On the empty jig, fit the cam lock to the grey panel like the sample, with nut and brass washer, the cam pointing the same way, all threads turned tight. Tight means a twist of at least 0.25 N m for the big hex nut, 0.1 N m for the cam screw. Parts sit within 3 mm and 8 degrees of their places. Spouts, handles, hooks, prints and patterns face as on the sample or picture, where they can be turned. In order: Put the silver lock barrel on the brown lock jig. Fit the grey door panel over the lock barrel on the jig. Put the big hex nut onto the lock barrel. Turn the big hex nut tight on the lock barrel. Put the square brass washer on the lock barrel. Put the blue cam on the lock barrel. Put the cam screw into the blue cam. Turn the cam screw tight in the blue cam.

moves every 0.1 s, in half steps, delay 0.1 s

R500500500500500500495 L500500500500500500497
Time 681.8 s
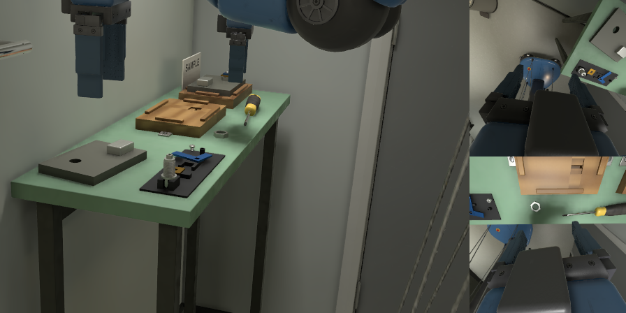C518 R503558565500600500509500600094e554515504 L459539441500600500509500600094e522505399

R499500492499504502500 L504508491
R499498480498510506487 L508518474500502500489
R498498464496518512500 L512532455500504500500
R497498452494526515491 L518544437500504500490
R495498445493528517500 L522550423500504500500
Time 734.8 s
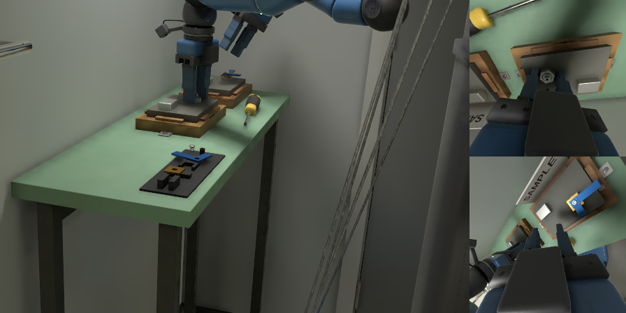C518 R499557636454588488565543563035e580521586 L482577588500600500449500414038e531503527

L503500500500390500500
L501500498500388500500
L500500500500386500500
L500500500500386500500
L500498500500386500500
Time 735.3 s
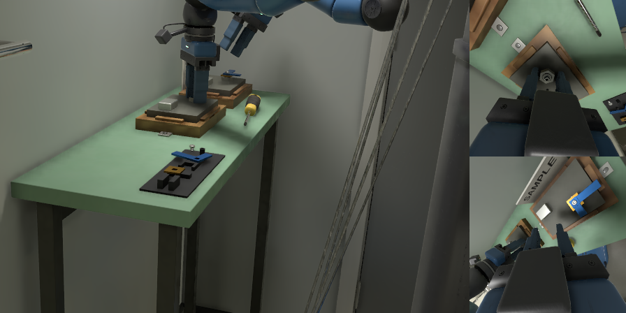C518 R499557636454588488565543563035e580521586 L482577588500600500550500413038e531503527

L500498500500388500500
L500500500500388500500
L500500500501386498500
L500500500501386498500
L500498500500386500500
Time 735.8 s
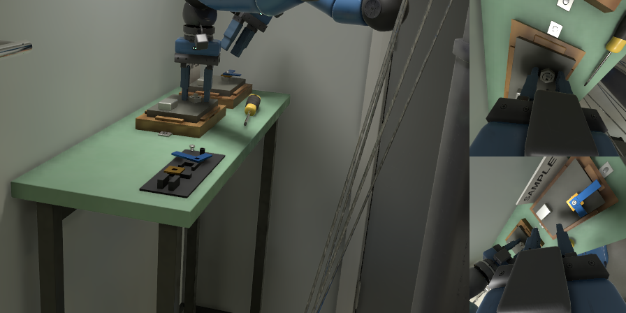C518 R499557636454588488565543563035e580521586 L482577588500600500600500504038e531503527

L500498500500386500500
L500500500500386500500
L501500498500388500500
L500500500500388500500
L500500500500386500500
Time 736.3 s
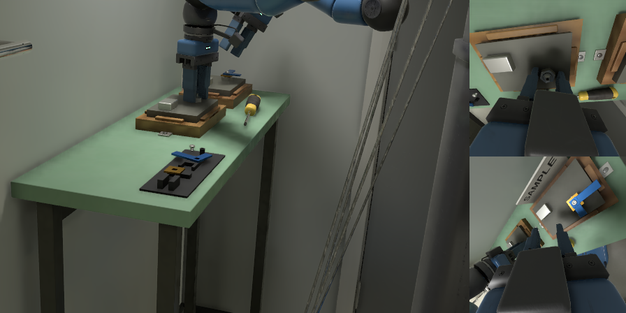C518 R499557636454588488565543563035e580521586 L482577588500600500543500590038e531503527

L500498500500386500500
L500498500500386500500
L500500500500386500500
L500500500502388501500
L500500500502386501500
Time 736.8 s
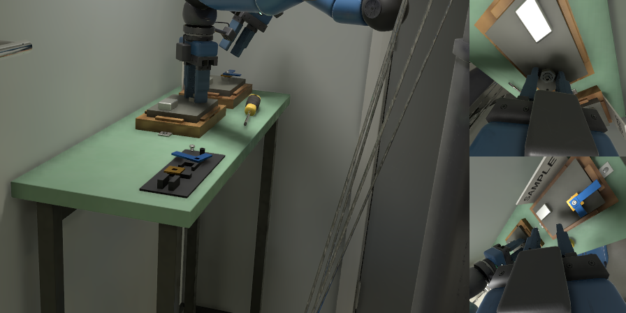C518 R499557636454588488565543563035e580521586 L482577588500600500440500580038e531503527

L501500498500386500500
L501500498501394498480
L500498500500436500500
L500500500500478500500
hold
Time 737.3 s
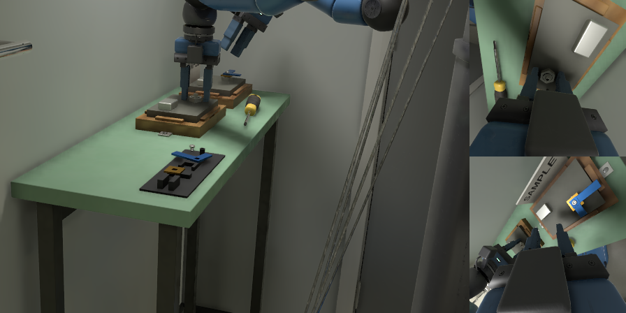C518 R499557636454588488565543563035e580521586 L482577588500600500400500509035e531503527

hold
hold
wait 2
L500500500500548500500
L500500500500598500500
L500500500500612500500
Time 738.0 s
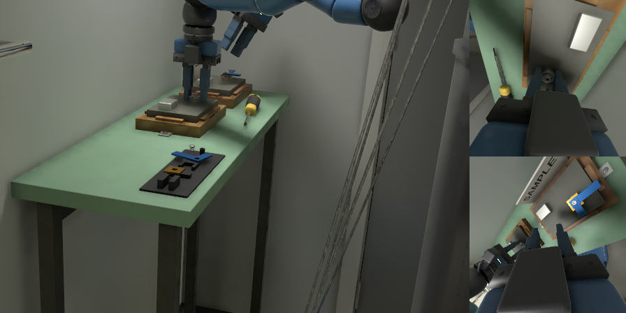C518 R499557636454588488565543563035e580521586 L482577588500600500406500534026e531503527

L500500500500612500500
L501500498500614500500
L501500498500614500500
L501500498500614500500
L501500498500614500500
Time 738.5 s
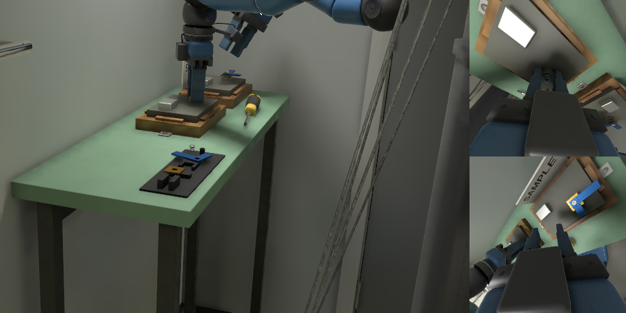C518 R499557636454588488565543563035e580521586 L482577588500600500486500599026e531503527

L501500498500614500500
L501500498500614500500
L501500498500614500500
L501500498500612500500
L501500498499612502500
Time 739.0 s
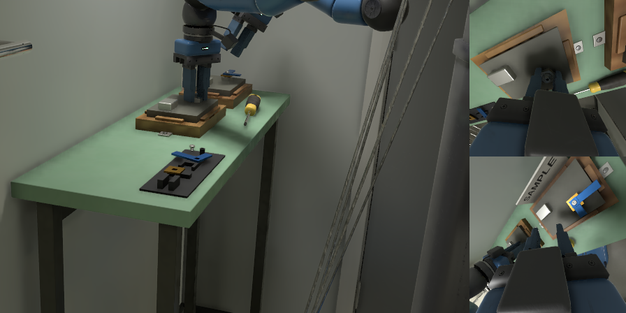C518 R499557636454588488565543563035e580521586 L482577588500600501582500558026e531503527

L501500498499614502500
L501500498498614499500
L501500498498614499500
L501500498500614500500
L501500498500614500500
